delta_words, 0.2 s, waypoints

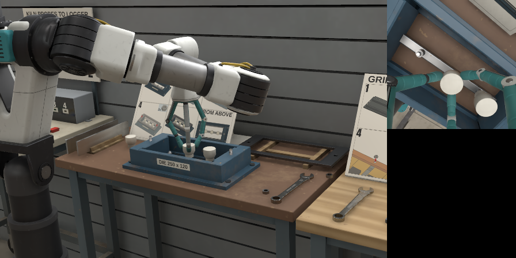R -49 548 1558, 0 100 0, 88 0 -47, 33, tips 0 -23 199, 20 11 199, -19 11 199. Base. Camera 1467, -2 30 95, 100 6 0

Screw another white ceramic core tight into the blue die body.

R left 1 near 1 ccw 8 close 1t500499500m499500501 B500500500
